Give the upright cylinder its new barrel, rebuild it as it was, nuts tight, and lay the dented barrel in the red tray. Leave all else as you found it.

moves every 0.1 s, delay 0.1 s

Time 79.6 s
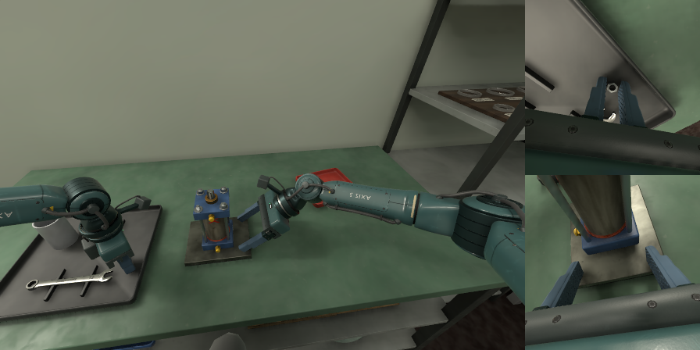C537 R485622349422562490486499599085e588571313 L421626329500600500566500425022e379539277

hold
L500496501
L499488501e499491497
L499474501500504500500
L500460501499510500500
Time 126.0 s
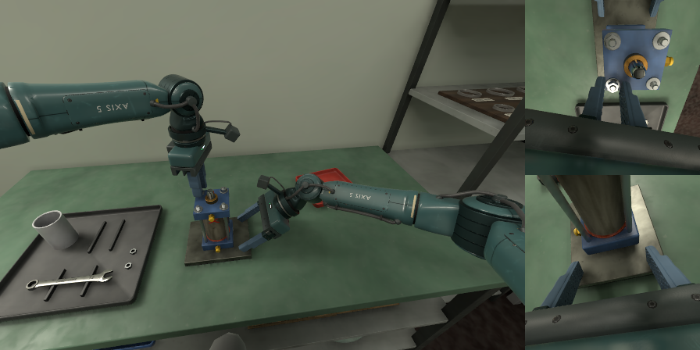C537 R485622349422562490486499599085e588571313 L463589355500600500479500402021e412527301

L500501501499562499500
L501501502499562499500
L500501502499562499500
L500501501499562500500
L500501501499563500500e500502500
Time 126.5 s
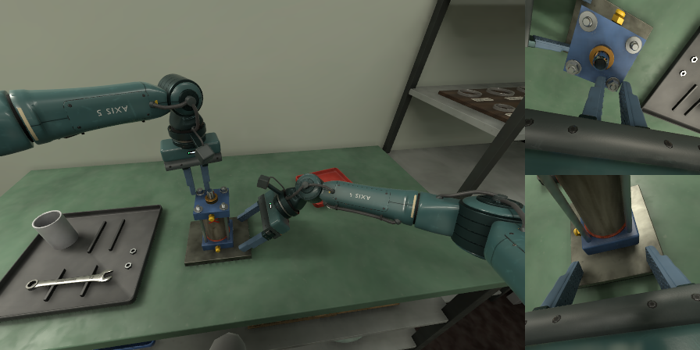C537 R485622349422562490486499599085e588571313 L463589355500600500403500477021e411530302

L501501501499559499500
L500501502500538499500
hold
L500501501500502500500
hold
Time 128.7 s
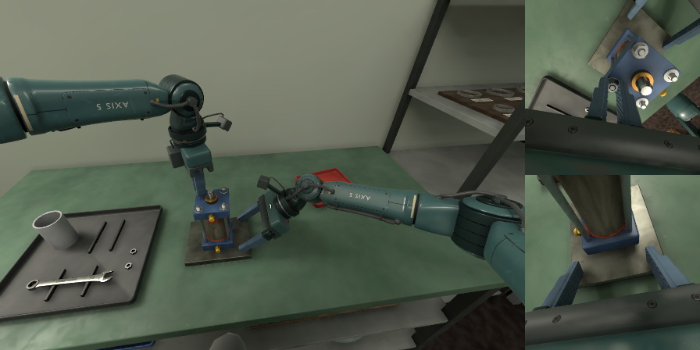C537 R485623349422562490486499599085e588571313 L463589355500600500560500420013e413525301

L500501502500439501497
L499501502500438501500
L499501502501437501500e504489498
L499501502501437501497
L499501502501438501500
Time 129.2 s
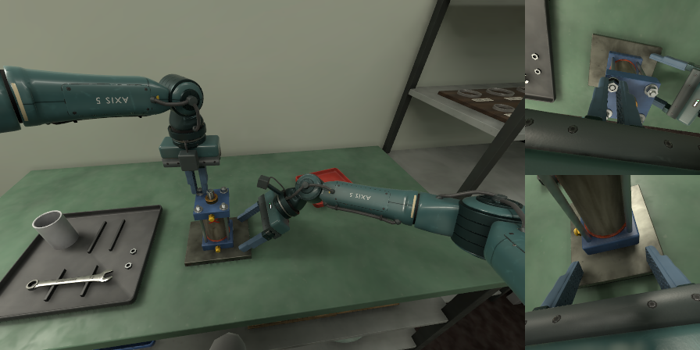C537 R485622349422562490486499599085e588571313 L463589355500600500598500520013e415520300

L499501502500438501500
L499501502500438501500
L499501502501438501497e508487497
L499501502501442501500
L499501502500462501500
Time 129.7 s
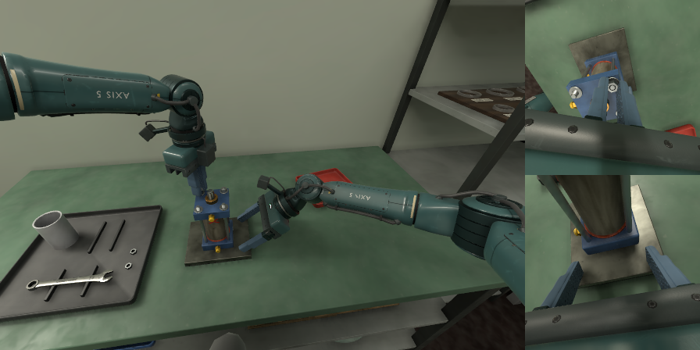C537 R485622349422562490486499599085e588571313 L464589355500600500525500597013e417515299

hold
hold
L499501502500500500500
L499501502500500500497
L499501502500500500497
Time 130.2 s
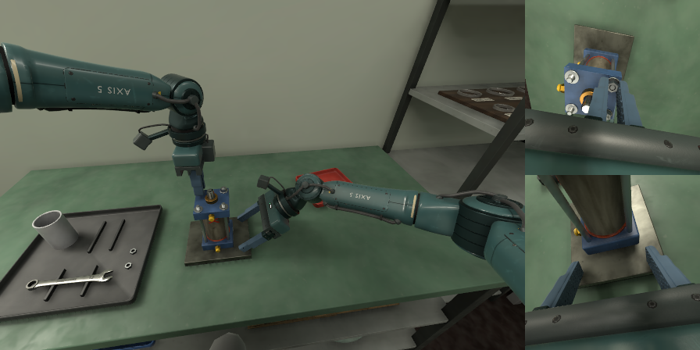C537 R485622349422562490486499599085e588571313 L464588355500600500491500600013e419513299

L499501502500503500508
L499501502500517500500
L500501501500534500500
L500502501499549500500
L500502501499557499500
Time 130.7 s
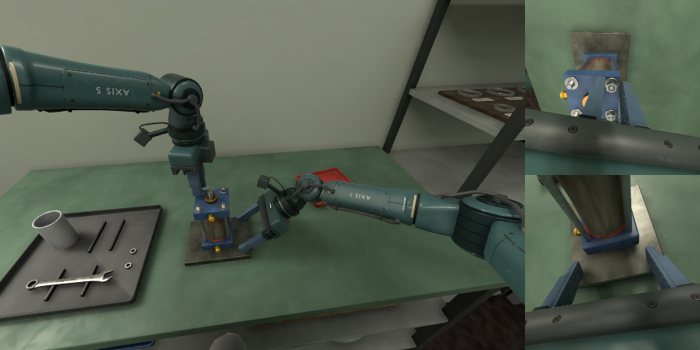C537 R485622349422562490486499599085e588571313 L463588355500600500515500599021e418514299

L500501501499560499500
L500501501499561499500
L500501501499563500500e497507501
L500501501499563500500
L500501502500562499500
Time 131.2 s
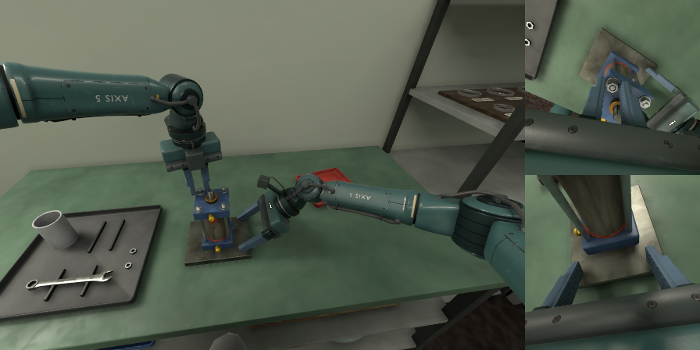C537 R485622349422562490486499599085e588571313 L463588355500600500594500533021e415519300

L500502502499561499500
L499501501499562499500
L500501501499562499500
L500501501499563499500e498505501
L500501502499561500500
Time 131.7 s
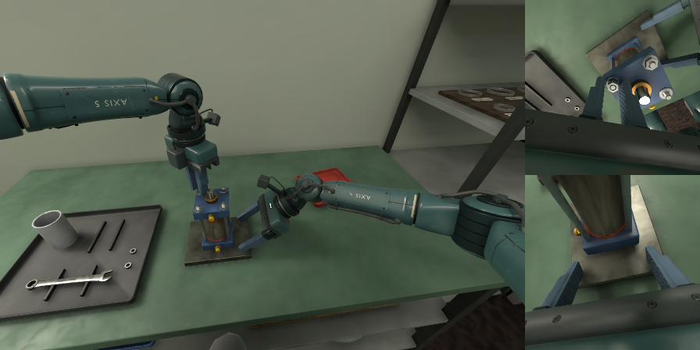C537 R485622349422562490486499599085e588571313 L463588355500600500571500429021e413524301

L500501501500562500500
L500501501499562499500
L500501501499563499500
L500501502499563499500
L500501501499562500500e499504500
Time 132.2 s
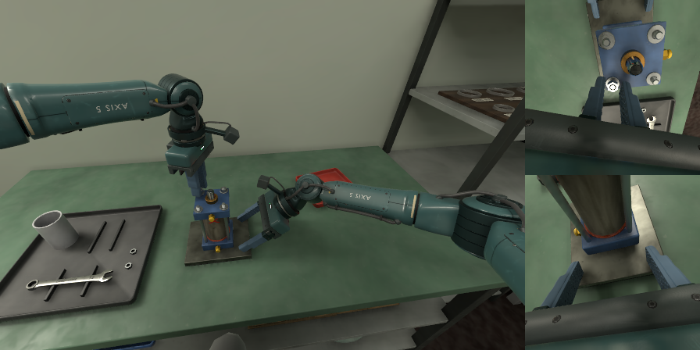C537 R485622349422562490486499599085e588571313 L463589355500600500467500405021e412528301

L500501501499562500500
L500501501499563499500
L500501502499562499500
L500501502499561500500
L500501501499558500500e500501500
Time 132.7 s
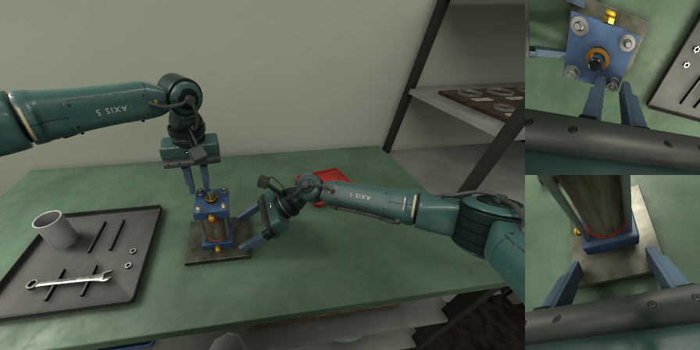C537 R485622349422562490486499599085e588571313 L463588355500600500401500488021e411531302

L500502501499538500500
hold
hold
hold
L500500501500483500489
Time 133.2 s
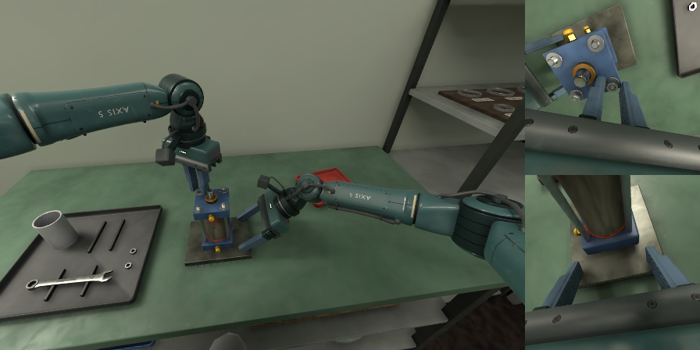C537 R485622349422562490486499599085e588571313 L463589355500600500410500543021e411531302

L500500501501465500500
L500501501501451500500
L500501502500443500500
L500501502500438500500
L500501502501438501497e502492499
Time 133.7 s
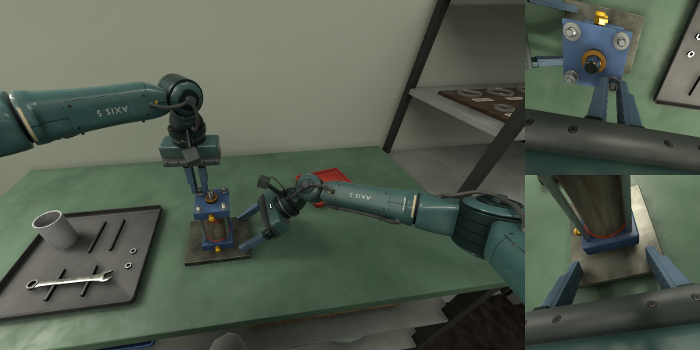C537 R485622349422562490486499599085e588571313 L463588355500600500402500480013e411531302

L500501502501438501497
L500501502500438500497
L500501502501437500497
L500501502501438501497
L500501502501439501500e502490498
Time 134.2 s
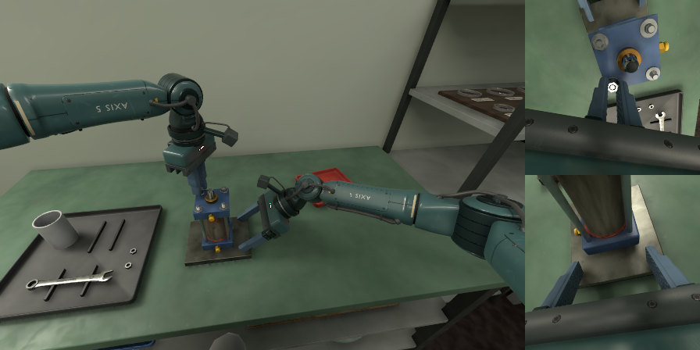C537 R485622349422562490486499599085e588571313 L463588355500600500476500403013e412527301

L500501502501438500500
L500501502501437500500
L500501502500438501500
L500501502500439501500
L500501502501438501500e503490498
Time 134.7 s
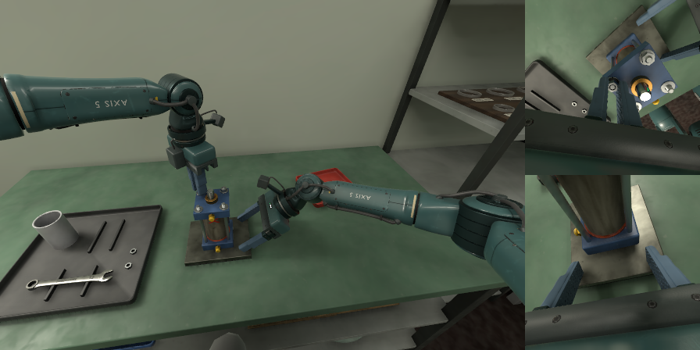C537 R485622349422562490486499599085e588571313 L463588355500600499577500436013e413524301

L500501502501437501500
L499501502501438501500
L499501502501438501500
L499501502501438501500e506489498
L499501502500437501500
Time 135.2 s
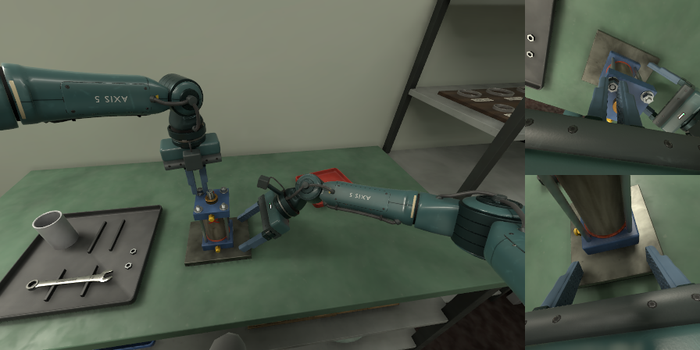C537 R485622349422562490486499599085e587571313 L463588354500600500591500541013e415520300

L499501502500438501500
L499501502501438501500
L499501502501442501500
L499501502500463501500
L499501502500485500500
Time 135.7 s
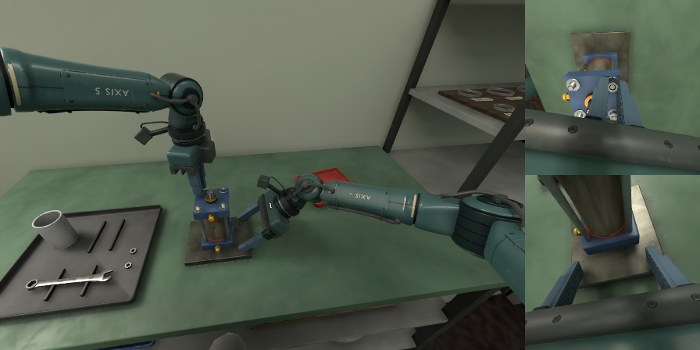C537 R485622349422562490486499599085e588571313 L464588355500600500504500600013e418514299

hold
hold
L499501502500517500510
L499501502499535500508
L500502501499550500500e497506502
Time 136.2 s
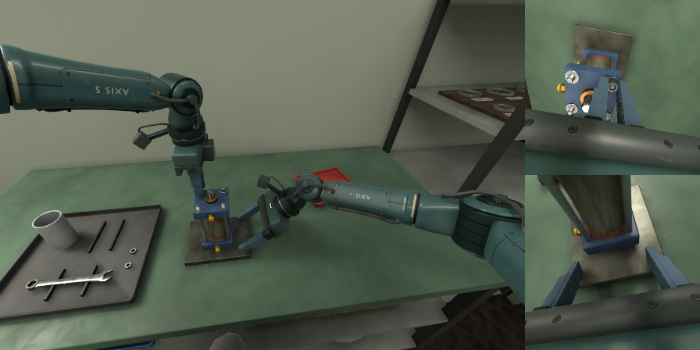C537 R485622349422562490486499599085e588571313 L463588355500600500498500600017e418514299

L500502501499558500500
L500501501499562499500
L499501501499562499500
L500501501499562499500
L500501501499561499500
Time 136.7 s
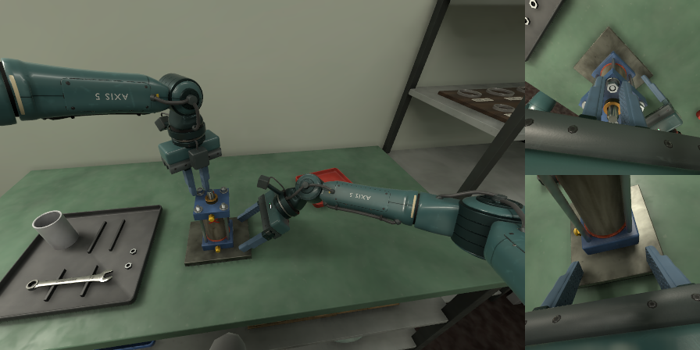C537 R485622349422562490486499599085e588571313 L463588355500600500584500554021e415519300

L500501502500562499500
L500501502500562500500e498506501
L500501501499562500500
L501501501499562499500
L500502501499562499500
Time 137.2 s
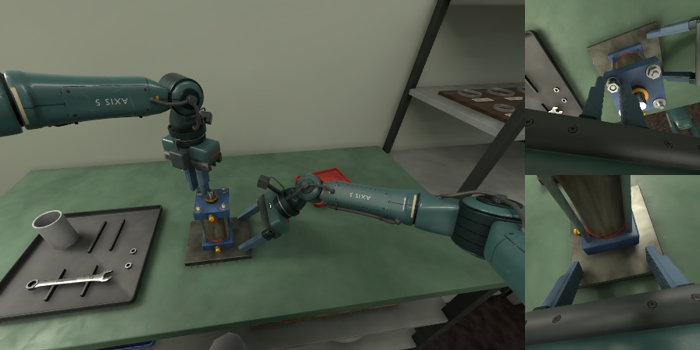C537 R485622349422562490486499599085e588571313 L463588355500600500585500448021e413523301

L500502501499562499500
L500501501499562500500e500503501
L500500502499563499500
L500501502499562499500
L499502501499562499500
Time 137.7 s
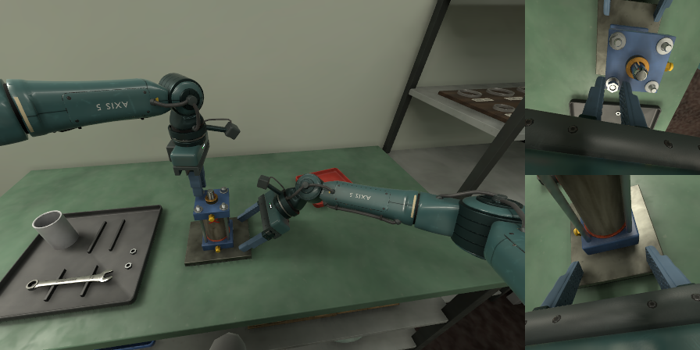C537 R485622349422562490486499599085e588571313 L464588355500600500489500401021e412527301

L499501501500561500500
L500501501500562499500
L500501501499562499500
L500501502499562500500e501503501
L500501502499561500500
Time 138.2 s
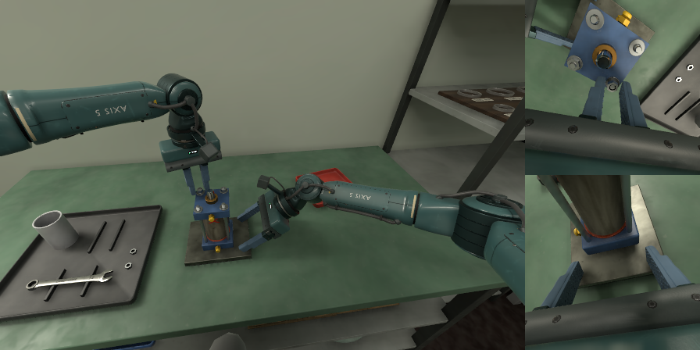C537 R485622349422562490486499599085e588571313 L463588354501600500406501467021e411531302

L501501501499558500500
L500501501499538500500
hold
L500501502500502500500
hold
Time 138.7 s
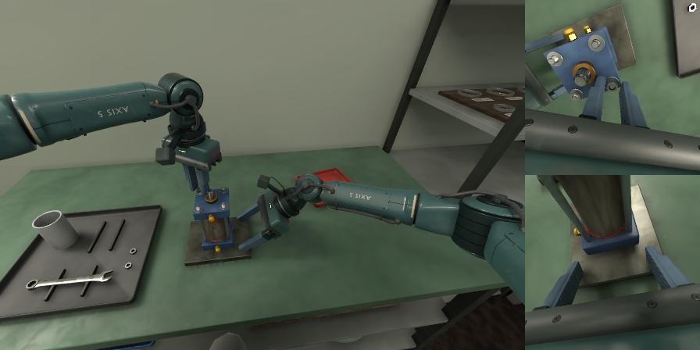C537 R485622349422562490486499599085e588571313 L463588355500600500409500542021e411532302

L500501501500497500489
L500501501500482500500
L500501501500464500500
L500501501500449500500e500495499
L500501501501442500500
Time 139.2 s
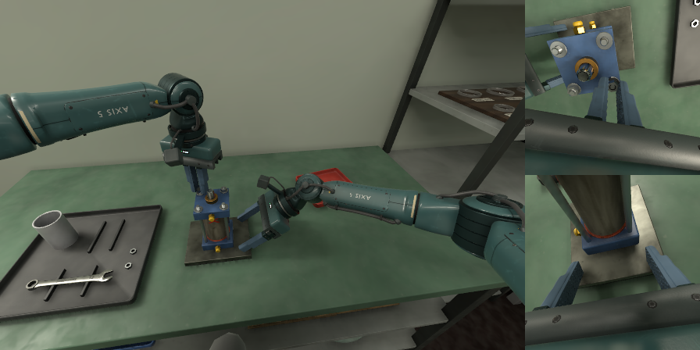C537 R485622349422562490486499599085e588571313 L463588355500600500402500518013e411532302

L500501501501439501497
L500501501500438501497
L500501501500438500497e502491499
L500501501500437500497
L500501501501437501497
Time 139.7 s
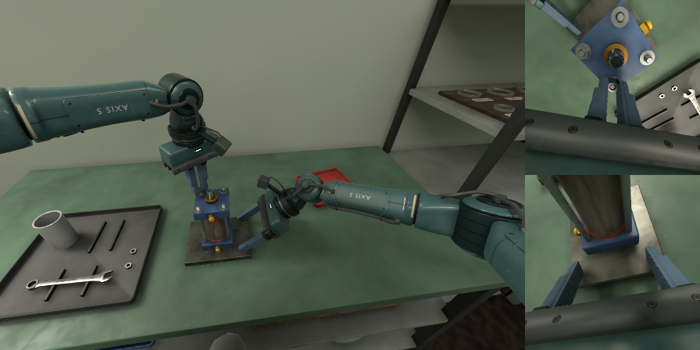C537 R485622349422562490486499599085e588571313 L463588355500600500438500421013e411529301

L500501502500438501497
L500501502501439500500
L500501502501437500500
L500501502501437500500e503491499
L500501502500438501500
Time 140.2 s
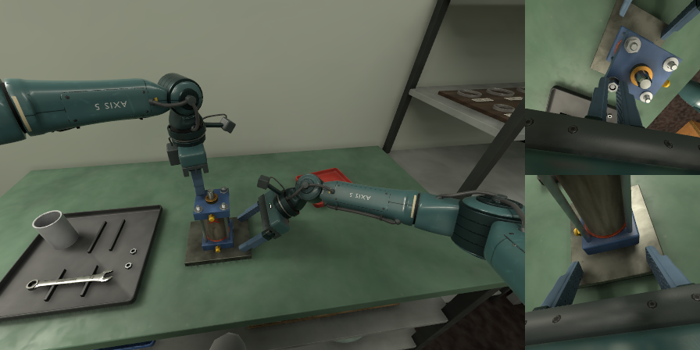C537 R485622349422562490486499599085e588571313 L463588355500600500545500411013e412526301

L500501502500438501497
L500501502501438501500
L500501502501438501500
L500501502501438501500
L499501502501438501500e505488498
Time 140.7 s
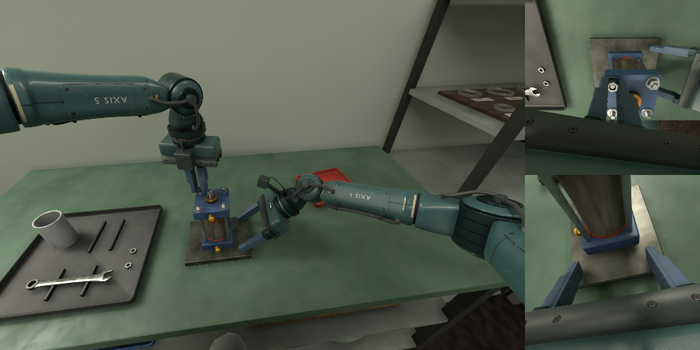C537 R485622349422562490486499599085e588571313 L463588354500600500600500501013e414521301

L499501502500438501497
L499501502500438501497
L499501502501442501497
L499499502501462500497
L499498502500485500497
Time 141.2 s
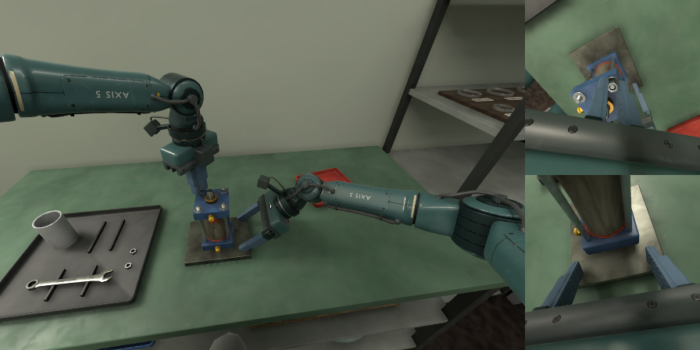C537 R485622349422562490486499599085e588571313 L464588355500600500544500590013e416516300

hold
hold
L499492502
L498483502500501500500
L493476501500506500500
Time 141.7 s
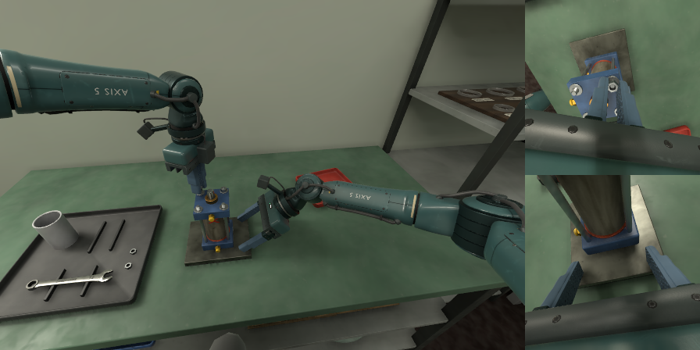C537 R485622349422562490486499599085e588571313 L463586355500600500532500595013e417515299

L486477499500513500500
L471486497499525500500
L457497496499536500500
L449506496499544499500e464508483
L447510495499547499500
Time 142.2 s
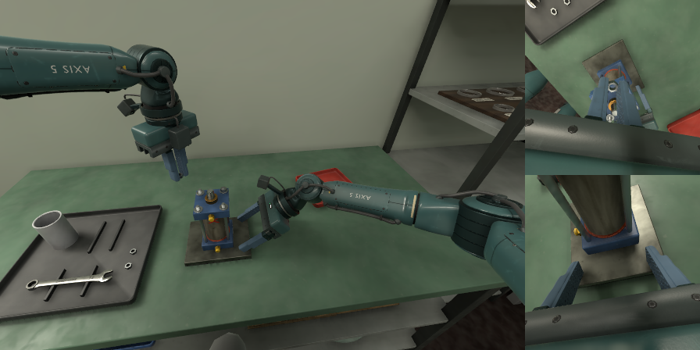C537 R485622349422562490486499599085e587571313 L452577353500600500562500579013e408513294

L449515495499549500500
L454521495499550500500
L459531497499550500500
L464540497499550499500
L473550498499547499500
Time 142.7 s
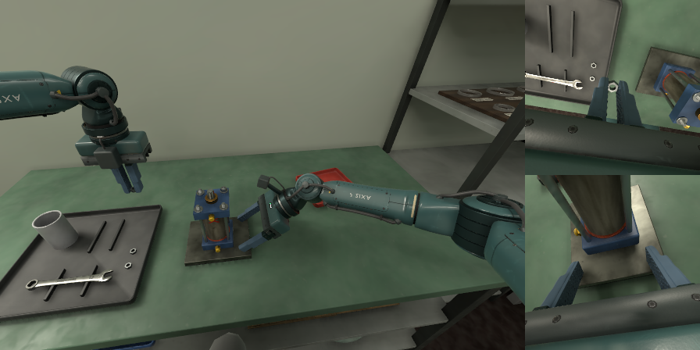C537 R485622349422562490486499599085e588571313 L426587350500600500600500502013e391522286

L481558499500546499500e491526499
L490561500500540500500
L497556500500532500500
L500544500500522500500
L500531501500513500500
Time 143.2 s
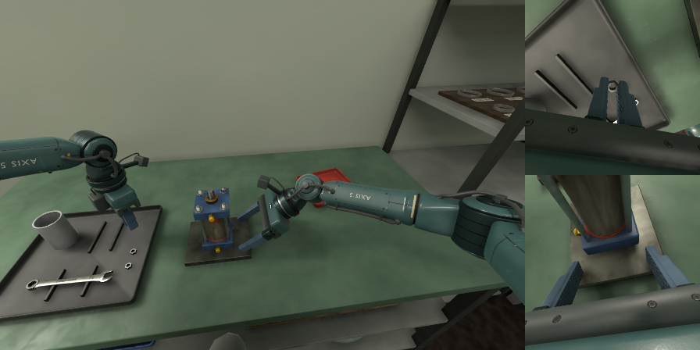C537 R485622349422562490486499599085e588571313 L418615349500600500575500434013e387536286

L500521502500506500500
L500516501500503500500
L500509501
hold
hold
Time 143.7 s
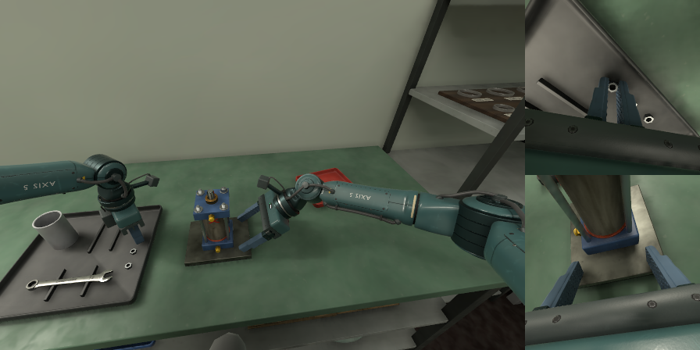C537 R485622349422562490486499599085e588571313 L418626349500600500565500424013e388542288

L500501501500500500515
hold
hold
L500501501
hold
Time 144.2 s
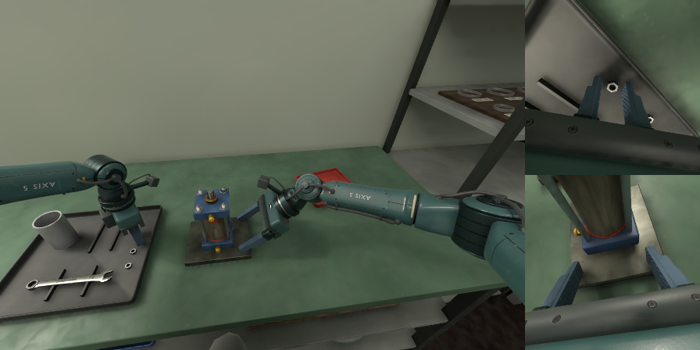C537 R485622349422562490486499599085e588571313 L418626349500600500565500424028e388542287

hold
L500497501
L500488501
L500474502499504499500
L500460502499510499500
L500448502500518500500e496475492
L501440501500525500500e498472493
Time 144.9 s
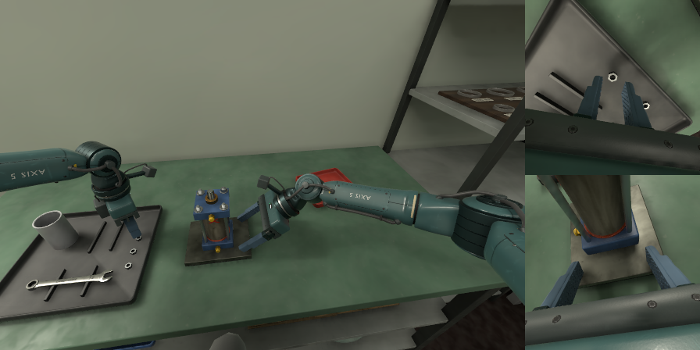C537 R485622349422562490486499599085e588571313 L418616349501600500560499420028e387537286

L507439502499533500500
L515444504499540500500
L525454505499545500500
L533466506499547500500
L538478506499548499500
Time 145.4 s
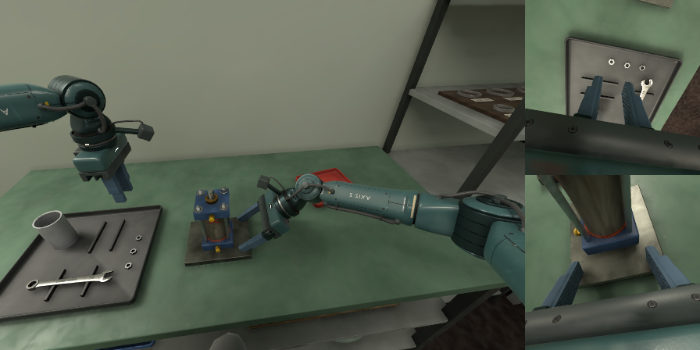C537 R485622349422562490486499599085e588571313 L424586350500600500501500400028e389525285

L542488507499548499500e522495517
L546496507499549499500e526497520
L549501507500549500500e529500521
L551504507500549500500e531503521
L550505508499548499500
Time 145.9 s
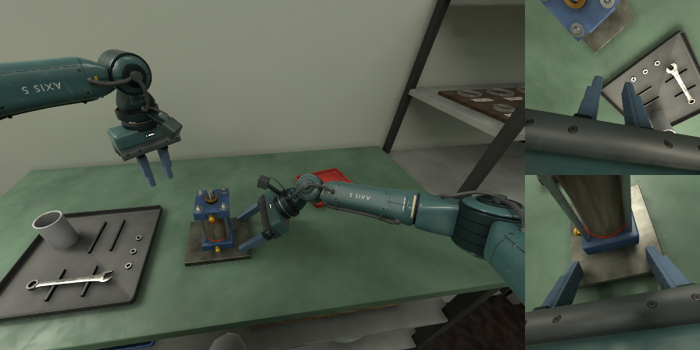C537 R485622349422562490486499599085e588571313 L447579353500600500424500436028e401523294

L550505508499548499500
L549506507500547499500
L542505506500540500500
L531504505500530500500
L518502504500518499500
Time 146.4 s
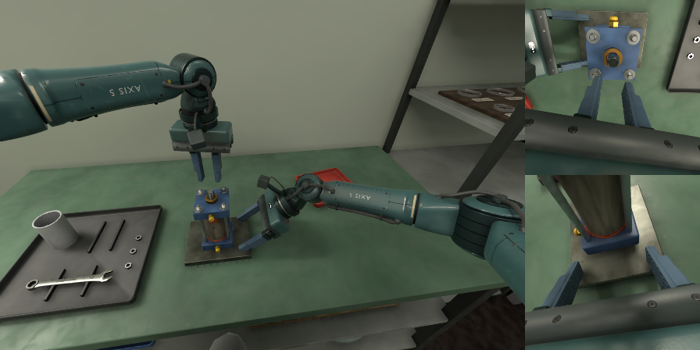C537 R485622349422562490486499599085e588571313 L472581356500600500401500513028e419526304

L507501503500507499500
L501501502500502500500
hold
hold
L500509501500500500493
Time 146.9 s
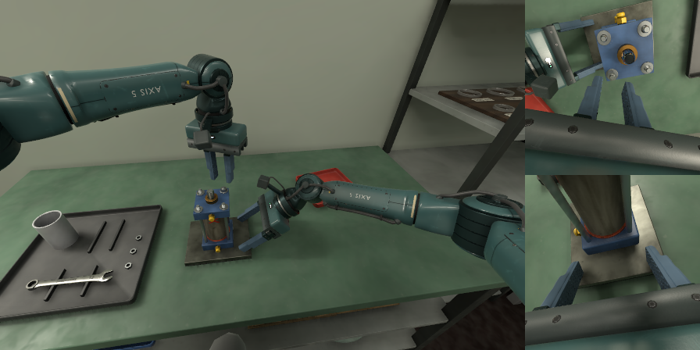C537 R485622349422562490486499599085e588571313 L477581356500600500404500529028e423527305

L500517501
L500521501
L499519502
L499512501
L500505501
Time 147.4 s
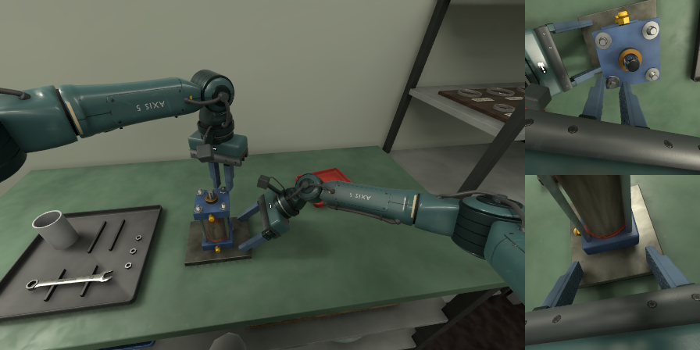C537 R485622349422562490486499599085e588571313 L477588356500600500404500529021e422531306

hold
hold
hold
L500501502500495500489
L500501502500485500500
L500501501500466500500e501494499
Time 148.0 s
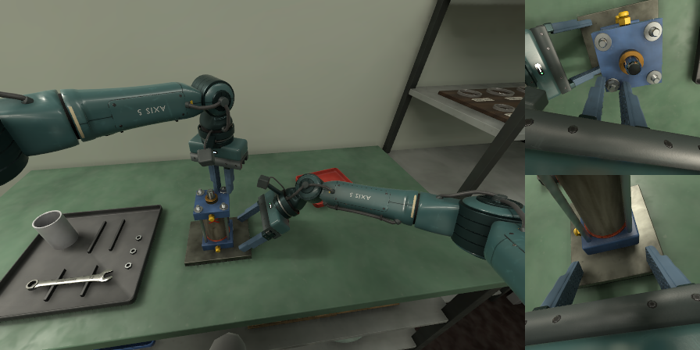C537 R485622349422562490486499599085e588571313 L477589356500600500404500527018e422531306

L500501501500449500500
L500501501500441500500
L500501501500439500497
L500501501500438501497
L500501501500437501497e503491499
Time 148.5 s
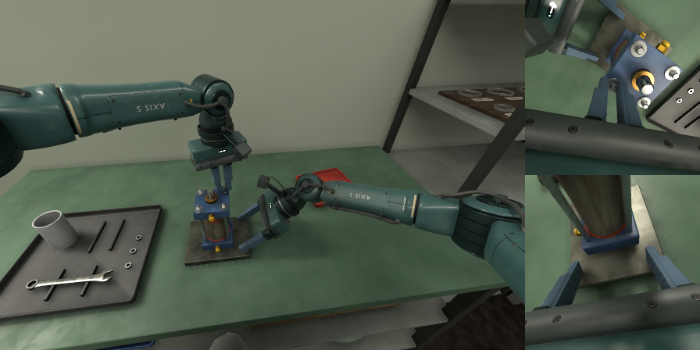C537 R485622349422562490486499599085e588571313 L477589356500600500417500444013e423529305

L500501501501438501500
L500501501501439501500
L500501501501439500500
L500501502500438500500
L500501502500438500500e504491498
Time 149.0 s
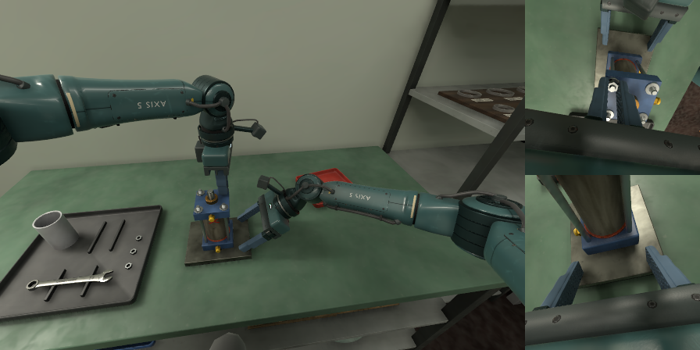C537 R485623349422562490486499599085e588571313 L477589356500600500515500401013e424525305

L500501502501437501500
L500501502501438501500
L500501502501437501500
L500501502501438501500
L499501502501439501500e506489498
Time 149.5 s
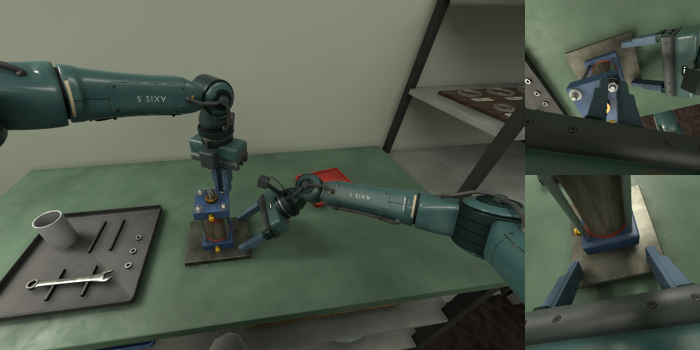C537 R485622349422562490486499599085e588571313 L477589356500600500596500471013e426521304

L499501502500438501500
L499501502500437501500
L499501502501438501500
L499501502501438501500
L499501502501438501500e510487496
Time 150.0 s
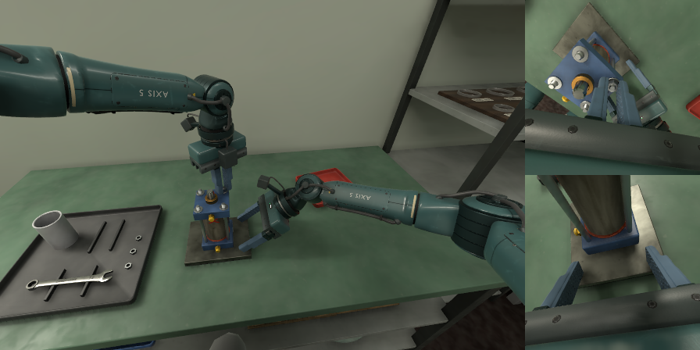C537 R485622349422562490486499599085e588571313 L477589356501600500568500573013e429516303

L498501502500443501500e506493498
L498501502500463501500
L498501502500485500500
hold
L498501502500500501497
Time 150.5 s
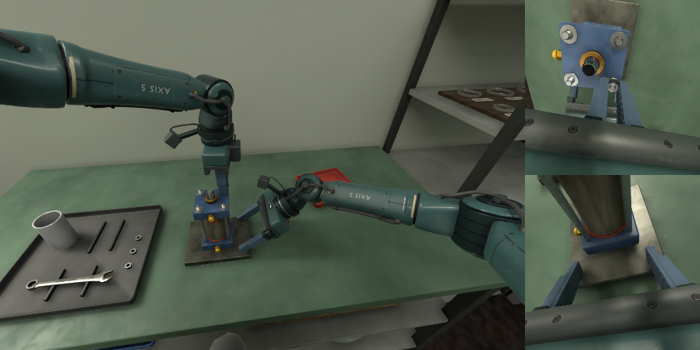C537 R485622349422562490486499599085e587571313 L477589356501600500497500600013e431512302

L498501501500500501497
hold
hold
L498501502499517500508
L499501502499535500500
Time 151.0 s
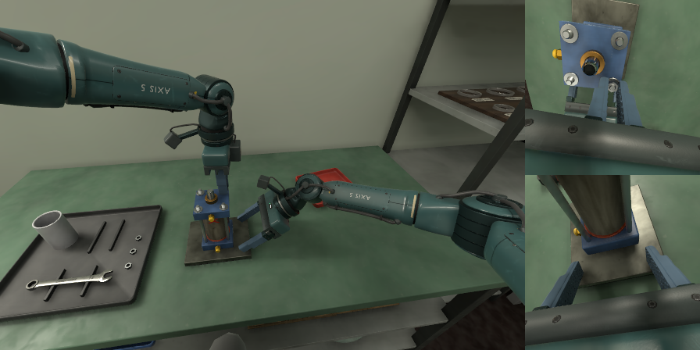C537 R485622349422562490486499599085e587571313 L477589356500600500496500600013e431512302

L499501501499550500500
L500501500499558500500
L500501501499562499500
L500501502499562499500
L500501502499562499500
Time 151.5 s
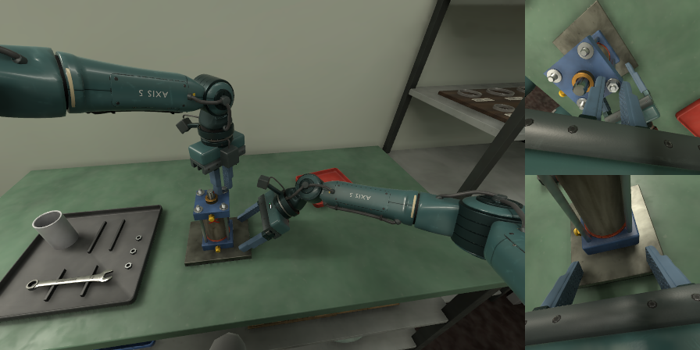C537 R485622349422562490486499599085e588571313 L477589356500600500574500567021e428517303

L500501501499561500500
L500502501499561499500
L500501501499562499500
L500501501500562499500
L500501501500563499500
